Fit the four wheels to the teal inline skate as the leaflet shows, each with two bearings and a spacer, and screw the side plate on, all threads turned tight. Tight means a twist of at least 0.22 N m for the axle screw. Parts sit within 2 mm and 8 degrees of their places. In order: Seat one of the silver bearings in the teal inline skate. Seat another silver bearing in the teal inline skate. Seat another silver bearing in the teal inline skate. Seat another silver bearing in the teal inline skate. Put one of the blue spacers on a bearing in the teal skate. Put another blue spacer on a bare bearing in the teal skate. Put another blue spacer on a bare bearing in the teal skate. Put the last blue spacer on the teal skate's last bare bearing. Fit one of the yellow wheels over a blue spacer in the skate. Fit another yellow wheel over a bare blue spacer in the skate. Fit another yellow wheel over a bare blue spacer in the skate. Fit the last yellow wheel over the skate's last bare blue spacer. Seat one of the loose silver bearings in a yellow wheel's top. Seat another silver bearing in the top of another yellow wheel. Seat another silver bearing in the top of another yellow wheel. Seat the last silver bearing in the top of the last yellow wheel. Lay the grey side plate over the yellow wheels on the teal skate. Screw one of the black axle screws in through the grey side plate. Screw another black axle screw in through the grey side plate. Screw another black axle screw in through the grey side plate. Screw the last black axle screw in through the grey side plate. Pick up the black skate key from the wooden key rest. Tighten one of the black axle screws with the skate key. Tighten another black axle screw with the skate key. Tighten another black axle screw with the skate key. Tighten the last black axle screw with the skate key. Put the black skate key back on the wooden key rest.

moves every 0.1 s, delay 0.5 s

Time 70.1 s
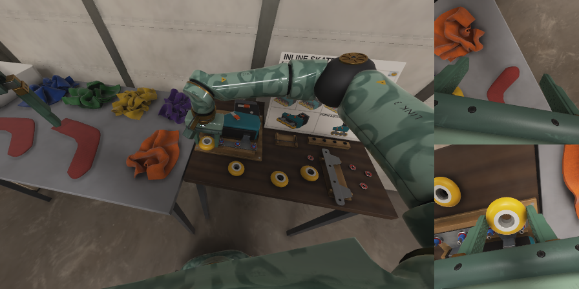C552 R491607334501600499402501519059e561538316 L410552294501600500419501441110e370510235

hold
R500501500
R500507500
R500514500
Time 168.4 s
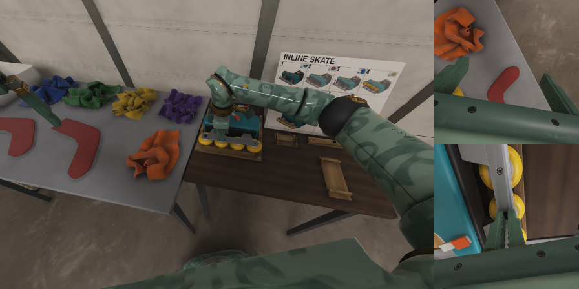C552 R505610341500600501480501402006e571557312 L410552294501600500419501441110e370510236

R500502499500500500513
hold
R500502499
hold
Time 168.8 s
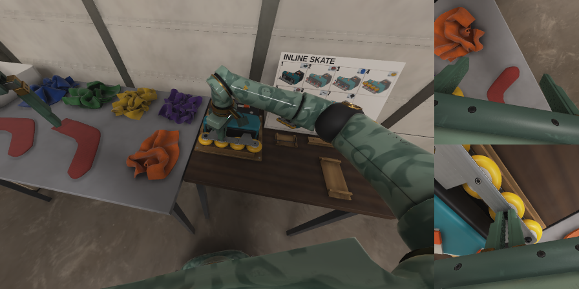C552 R505610341500600500442500418006e571560311 L410552294501600500419501441110e370510236

R500499499500496500500
R500499500500476500500
R500499500499454500500
R501499500499443500500
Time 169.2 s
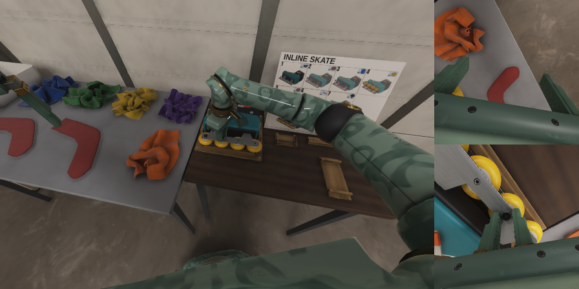C552 R505610341500600500442500418019e571560311 L410552294501600500419501441110e370510235

R501499500500441500500
R500499500500441500500
R500499500499441500500
R500499500499441499500
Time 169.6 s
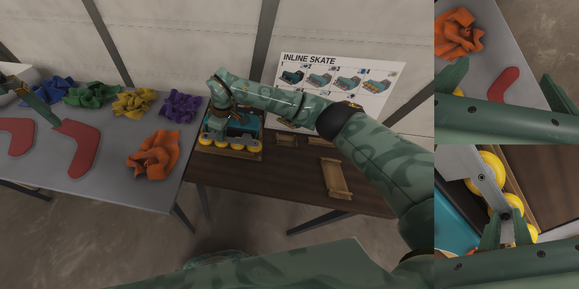C552 R504610341500600500463500407019e571559311 L410552294501600500419501441110e370510236

R500499500500441500500
R500499499500440500500
R500499499500440500500
R500498500499440500500
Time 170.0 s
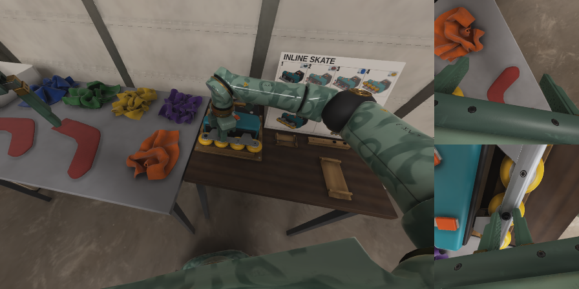C552 R504610341500600500547500412019e572553313 L410552294501600500419501441110e370510236

R500499500499441500500
R500499500500441500500
R500499499500441500500
R500499499500441499500
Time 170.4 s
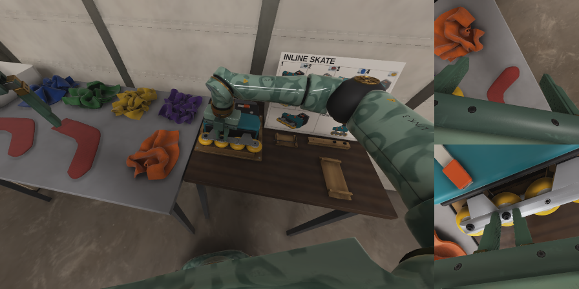C552 R504610341500600500598500479019e572547314 L410552294501600500419501441110e370510236

R500499500500441499500
R500499500499440500500
R500499500499440500500
R500499500500441500500
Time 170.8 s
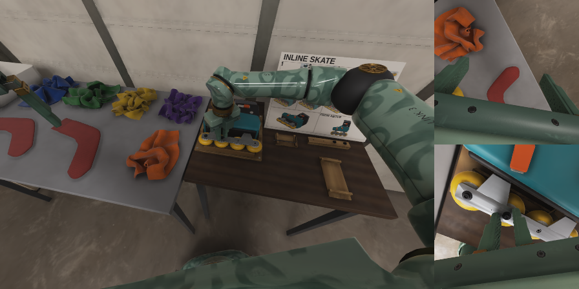C552 R504610341500600500579500562019e572542315 L410552294501600500419501441110e370510236

R500499499500441500500
R501499499499440499500
R500499500499441499500
R500499500500440500500
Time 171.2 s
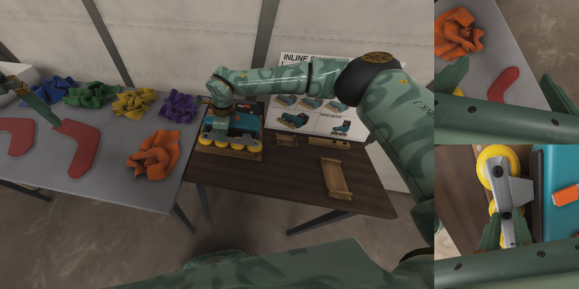C552 R504610341500600500503500600019e571537315 L410552294501600500419501441110e370510236

R500499499500445500500
R501499499500465499500
hold
R500499500500498500500
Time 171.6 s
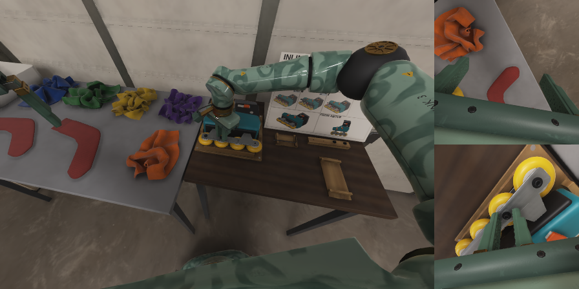C552 R505610341500600500425500567019e570533315 L410552294501600500419501441110e370510236

R500499500
hold
R500500499500501500481
hold
